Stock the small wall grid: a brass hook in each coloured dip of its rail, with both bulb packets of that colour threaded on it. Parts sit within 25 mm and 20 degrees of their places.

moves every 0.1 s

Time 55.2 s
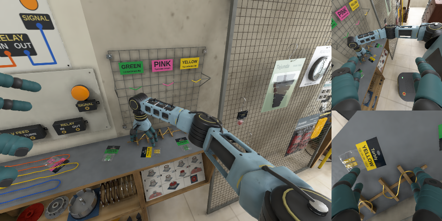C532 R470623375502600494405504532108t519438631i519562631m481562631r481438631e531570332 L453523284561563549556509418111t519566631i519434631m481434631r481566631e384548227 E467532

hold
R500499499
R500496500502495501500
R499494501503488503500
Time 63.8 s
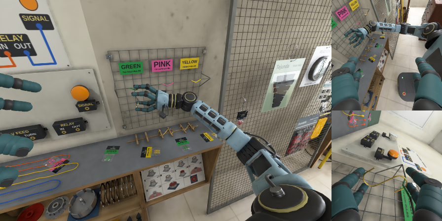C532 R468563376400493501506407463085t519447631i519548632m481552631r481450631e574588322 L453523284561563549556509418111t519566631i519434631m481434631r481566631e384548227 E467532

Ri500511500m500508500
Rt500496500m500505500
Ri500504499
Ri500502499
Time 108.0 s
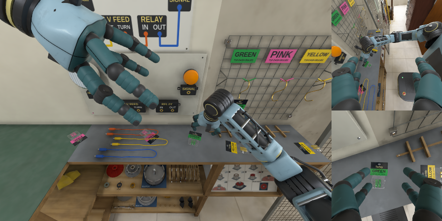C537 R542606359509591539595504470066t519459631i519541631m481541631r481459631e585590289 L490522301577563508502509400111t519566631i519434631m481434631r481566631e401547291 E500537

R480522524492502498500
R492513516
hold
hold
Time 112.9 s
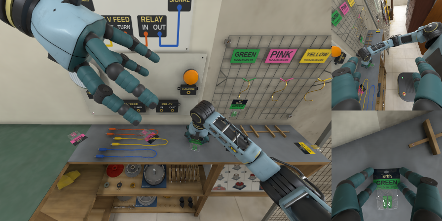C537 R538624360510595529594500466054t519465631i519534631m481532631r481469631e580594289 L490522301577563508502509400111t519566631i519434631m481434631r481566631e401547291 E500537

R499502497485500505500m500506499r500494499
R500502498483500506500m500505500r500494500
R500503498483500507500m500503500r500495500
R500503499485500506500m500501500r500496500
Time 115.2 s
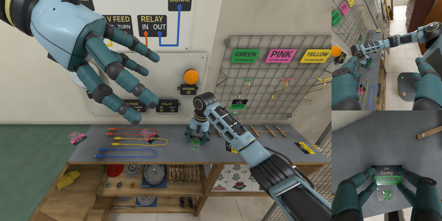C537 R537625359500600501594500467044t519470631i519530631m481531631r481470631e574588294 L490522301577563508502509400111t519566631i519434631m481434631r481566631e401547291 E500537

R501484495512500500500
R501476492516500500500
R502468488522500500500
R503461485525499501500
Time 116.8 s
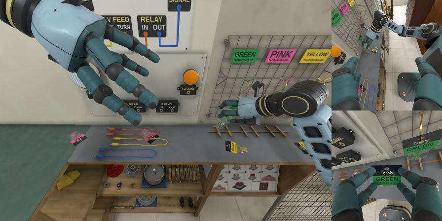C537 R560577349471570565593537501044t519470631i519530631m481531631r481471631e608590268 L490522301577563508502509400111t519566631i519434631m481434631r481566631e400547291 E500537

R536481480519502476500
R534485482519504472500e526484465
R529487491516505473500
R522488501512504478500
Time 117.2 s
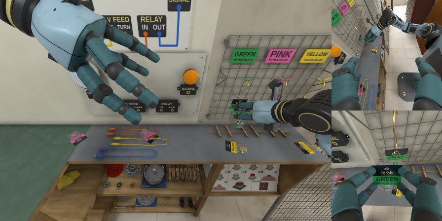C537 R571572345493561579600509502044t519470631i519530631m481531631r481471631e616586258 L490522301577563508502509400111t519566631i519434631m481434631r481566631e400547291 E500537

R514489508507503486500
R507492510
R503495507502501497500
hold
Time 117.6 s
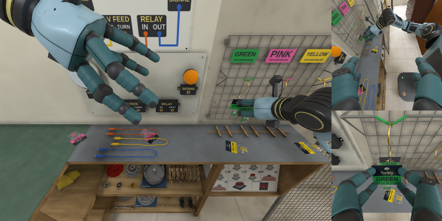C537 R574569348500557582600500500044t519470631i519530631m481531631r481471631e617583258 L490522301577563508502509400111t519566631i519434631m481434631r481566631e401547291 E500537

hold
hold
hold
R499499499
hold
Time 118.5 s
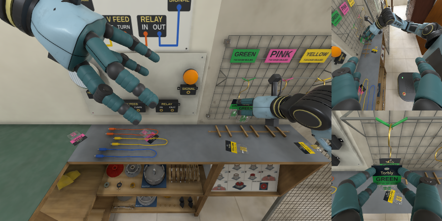C537 R574569349500558582600500500044t519470631i519530631m481531631r481471631e616583260 L490522301577563508502509400111t519566631i519434631m481434631r481566631e400547291 E500537

R499497512497501501500
R500500514
R501504515
R503509514502500500500
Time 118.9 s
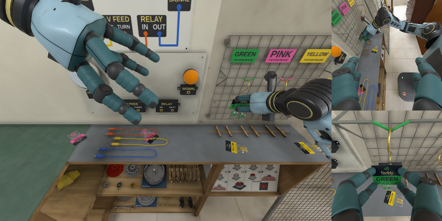C537 R574569353500560580600501499044t519470631i519530631m481531631r481471631e614583264 L490522301577563508502509400111t519566631i519434631m481434631r481566631e401547291 E500537

R505512512505500500500
R507513509507500500500
R509511508508500500500
R507509507508500500500
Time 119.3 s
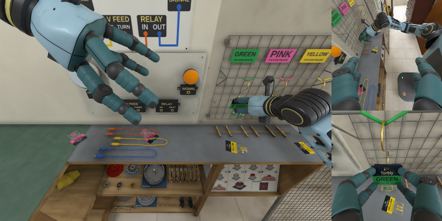C537 R577573357500554584600501499044t519470631i519530631m481531631r481471631e615585261 L490522301577563508502509400111t519566631i519434631m481434631r481566631e400547291 E500537

R504509506508500500500
R501507504507500500500
R499505503505500500500e501503493
R499503501
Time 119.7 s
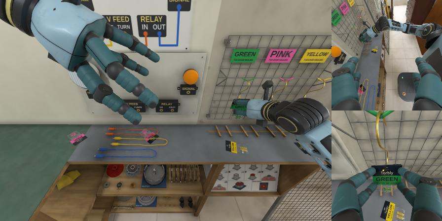C537 R577576359500548588600501499044t519470631i519530631m481531631r481471631e615587257 L490522301577563508502509400111t519566631i519434631m481434631r481566631e400547291 E500537

hold
R500500499501500500500
hold
hold
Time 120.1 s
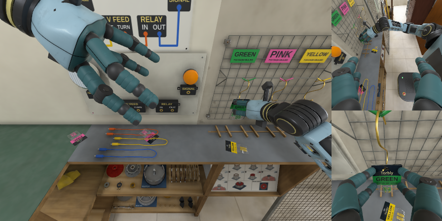C537 R577576359500547588600501499044t519470631i519530631m481531631r481471631e615587256 L490522301577563508502509400111t519566631i519434631m481434631r481566631e400547291 E500537

hold
Rt500507499i500489498m500487497r500512497
Rt499500500i500497499m500496499r500503499
Rt500492500i500507500m500507500r500492500
Rt500489500i500511500m500511500r500489500
Rt500489500m500512500r500488500
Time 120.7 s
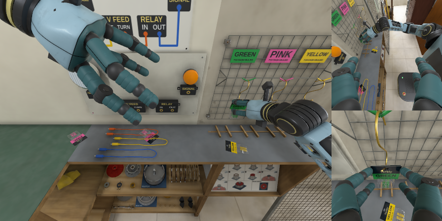C537 R577576359500547588600501499059t519462631i519537631m481537631r481464631e616587256 L490522301577563508502509400111t519566631i519434631m481434631r481566631e400547291 E500537

Rt500495500m500507500r500493500
hold
hold
hold
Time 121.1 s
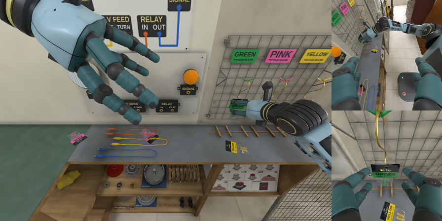C537 R577576359500547588600501499066t519459631i519541631m481541631r481459631e616587256 L490522301577563508502509400111t519566631i519434631m481434631r481566631e400547291 E500537

hold
hold
hold
hold
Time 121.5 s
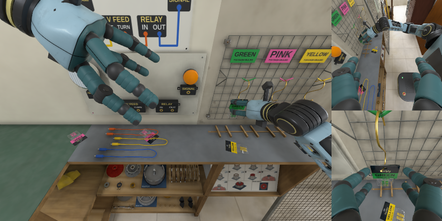C537 R577576359500547588600501499066t519459631i519541631m481541631r481459631e616587256 L490522301577563508502509400111t519566631i519434631m481434631r481566631e400547291 E500537

R499499498
R498499498
hold
hold
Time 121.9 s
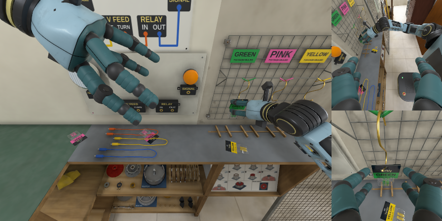C537 R577576359500547588600501499066t519459631i519541631m481541631r481459631e615587256 L490522301577563508502509400111t519566631i519434631m481434631r481566631e400547291 E500537

hold
hold
R500496490499498499500
R501496482497496497500
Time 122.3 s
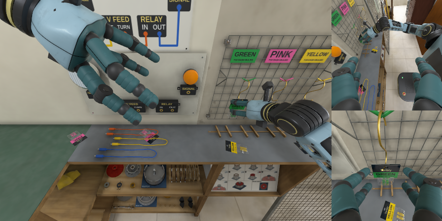C537 R577575358499548588600501500066t519459631i519541631m481541631r481459631e616587256 L490522301577563508502509400111t519566631i519434631m481434631r481566631e400547291 E500537

R504502474491489494500
R507511470485481490500
R509523473480471488500
R511532477479464487500
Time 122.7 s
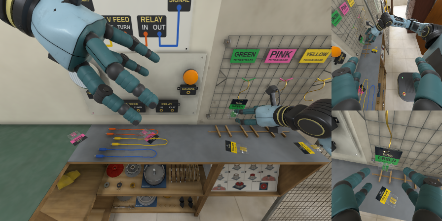C537 R579580350488562578597492522066t519459631i519541631m481541631r481459631e620581249 L490522301577563508502509400111t519566631i519434631m481434631r481566631e400547291 E500537

R512539483480458489500
R512543488482455491500
R512547491485453495500
R512548495488453498500
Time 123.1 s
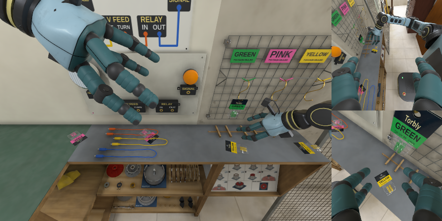C537 R582595345462577551574492567066t519459631i519541631m481541631r481459631e622578247 L490522301577563508502509400111t519566631i519434631m481434631r481566631e400547291 E500537

R509548499492455502500
R505546503495459504500
R499538508497469505500
R495529511499479504500
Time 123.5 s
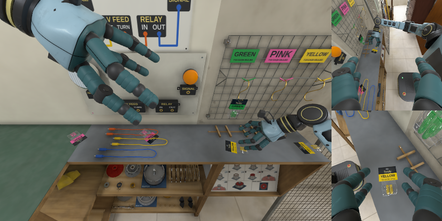C537 R584609346442577525540500592066t519459631i519541631m481541631r481459631e617584256 L490522301577563508502509400111t519566631i519434631m481434631r481566631e400547291 E500537

R494517509
hold
hold
hold
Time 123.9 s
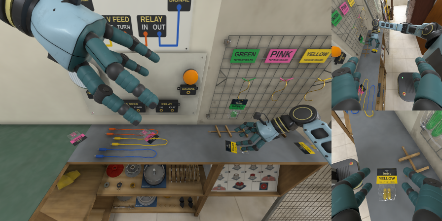C537 R583612348439576521534500594066t519459631i519541631m481541631r481459631e614587261 L490522301577563508502509400111t519566631i519434631m481434631r481566631e400547291 E500537

hold
hold
R496503500
R493508501
R490514502500499499500
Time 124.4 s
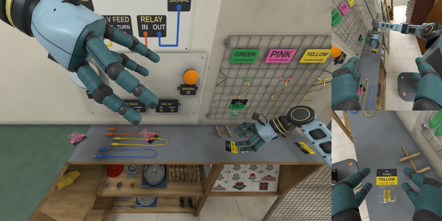C537 R582613348439577522534500594066t519459631i519541631m481541631r481459631e614587261 L490522301577563508502509400111t519566631i519434631m481434631r481566631e400547291 E500537

R488518503
R488520503
R490519503
R494516501
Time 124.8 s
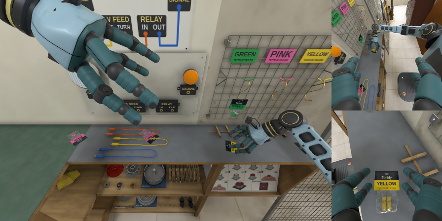C537 R578620350440577521533500594066t519459631i519541631m481541631r481459631e612589262 L490522301577563508502509400111t519566631i519434631m481434631r481566631e400547291 E500537

R496512500
R497508499
hold
R499501499
Rt500506500i500494500m500494500r500506500
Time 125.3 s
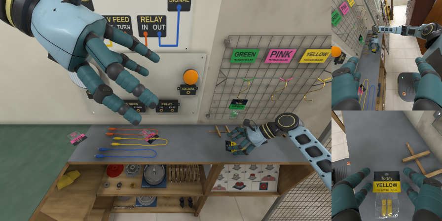C537 R578623350440577521533500594066t519459631i519541631m481541631r481459631e611591262 L490522301577563508502509400111t519566631i519434631m481434631r481566631e400547291 E500537

Rt500512500i500488500m500488500r500512500
Rt500512500i500488500
Rt500505500i500495500m500490500r500510500
Rt500503500i500495500m500495500r500505500
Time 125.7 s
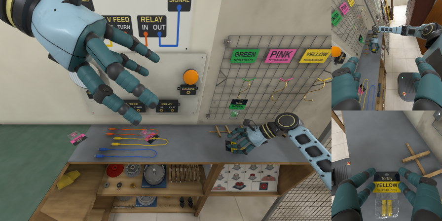C537 R578623350440577521533500594044t519471631i519531631m481532631r481468631e611591262 L490522301577563508502509400111t519566631i519434631m481434631r481566631e400547291 E500537

Ri500498500m500498500r500502500
Rt500505499i500492499m500493499r500507499
Rt500508498i500488497m500488497r500513497
Rt500509498i500486497m500486497r500515497
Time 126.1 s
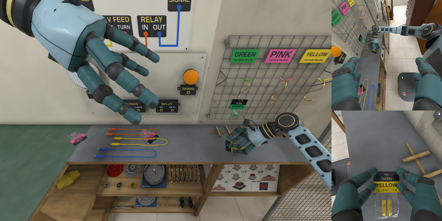C537 R578623350440577521533500594033t519475630i519524630m481530631r481469631e611591262 L490522301577563508502509400111t519566631i519434631m481434631r481566631e400547291 E500537

Rt500497501i500504501m500498500r500503500
Ri500508502
Rr500504500
Rm500497500
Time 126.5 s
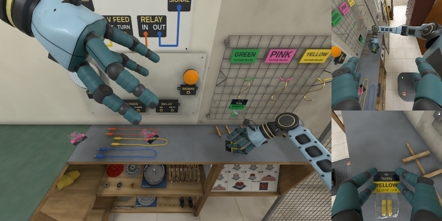C537 R578623350440577521533500594036t519473631i519525631m481530631r481469631e611591262 L490522301577563508502509400111t519566631i519434631m481434631r481566631e400547291 E500537

Rr500505500
hold
R500501497m500496500r500506500
R500501493500500501500
R500501488r500506499
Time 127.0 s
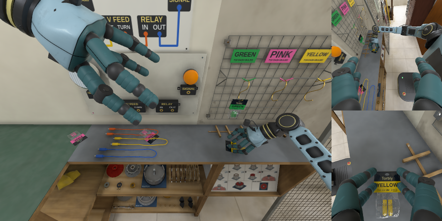C537 R578623349440577521533500594039t519472631i519528631m481531632r481471631e611591262 L490522301577563508502509400111t519566631i519434631m481434631r481566631e401547291 E500537

R500501481m500494499r500506499
R499501478m500492499
R499501479
R499501484499500498500t500491500i500509500m500501499r500494500
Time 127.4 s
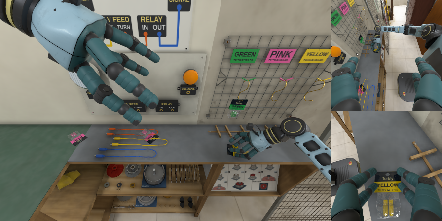C537 R578622344439577522533500594039t519472631i519528631m481532632r481472631e614590256 L490522301577563508502509400111t519566631i519434631m481434631r481566631e400547291 E500537

R499501491497500493500m500502499r500492500
R498502495494500485500i500508500m500503499r500491500
R497503498491500476500m500503499r500490500
R497504499489500469500m500503499r500491500
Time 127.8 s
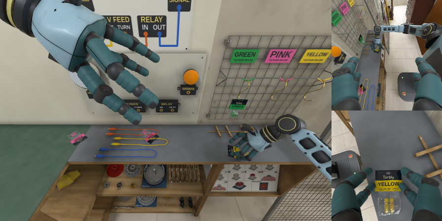C537 R577623342454587516533500594057t519463631i519536631m481535631r481467631e615588257 L490522301577563508502509400111t519566631i519434631m481434631r481566631e401547291 E500537

R497505500488500466500m500503500r500491500
R498505500489500468500r500492500
R499505500491500471500m500502500
R499505500492500477500m500502501r500497501
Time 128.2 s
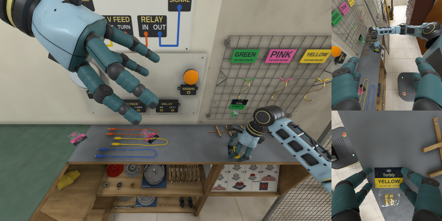C537 R578625342486599505533500595057t519463631i519537631m481536630r481459631e611586267 L490522301577563508502509400111t519566631i519434631m481434631r481566631e401547291 E500537

R499504500494500482500m500503501r500502501
R499503500496501488500t500505500i500495500m500495501r500512500
Rr500512500
R500502500499500497500t500505500i500495500r500500499
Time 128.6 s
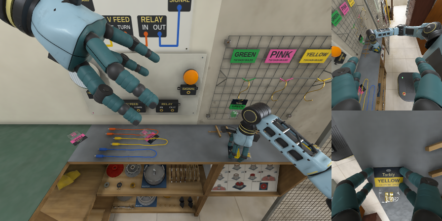C537 R578626342499600501533500594051t519466631i519533631m481534631r481461631e608586273 L490522301577563508502509400111t519566631i519434631m481434631r481566631e401547291 E500537

Rt500505500i500495500m500495500r500499500
Rt500505500i500495500m500495500
Rt500505500i500495500m500495500
R500502499t500505500
